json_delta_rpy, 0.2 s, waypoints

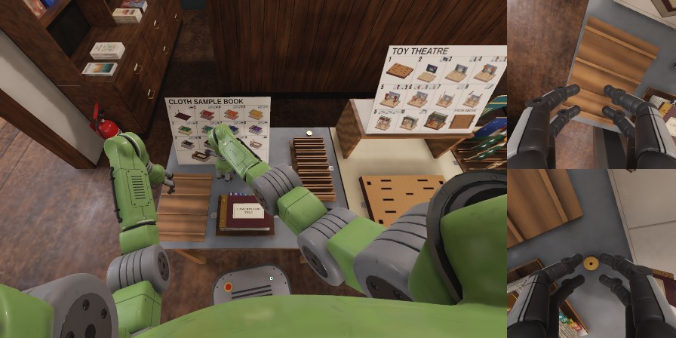R 555 17 837, 0 0 -100, 86 -52 0, 22, tips 19 -19 146, 18 19 147, -18 19 146, -18 -19 146. L 473 262 947, 1 0 -100, 15 -99 0, 34, tips 18 25 147, 18 -25 147, -18 -25 147, -18 25 146. Base. Head -10 60. Camera 100 -10 1651, 49 -9 -87, -17 -98 0

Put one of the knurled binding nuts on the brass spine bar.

{"right": {"position": {"x": -0.2, "y": 0.7, "z": -13.9}, "rotation": {"roll": 0.0, "pitch": -0.1, "yaw": 0.0}, "index": {"index_x": 0.0, "index_y": 0.3, "index_z": 0.0}, "middle": {"middle_x": 0.0, "middle_y": 0.6, "middle_z": 0.0}, "ring": {"ring_x": 0.0, "ring_y": 0.1, "ring_z": 0.0}}, "left": {"position": {"x": 0.0, "y": 0.1, "z": 0.0}, "thumb": {"thumb_x": 0.0, "thumb_y": 0.1, "thumb_z": 0.1}, "index": {"index_x": 0.0, "index_y": -0.4, "index_z": 0.2}, "middle": {"middle_x": 0.0, "middle_y": -0.3, "middle_z": 0.1}, "ring": {"ring_x": 0.0, "ring_y": -0.1, "ring_z": 0.5}}, "base": {"forward": 0.0, "left": 0.1, "turn_left": 0.0}}
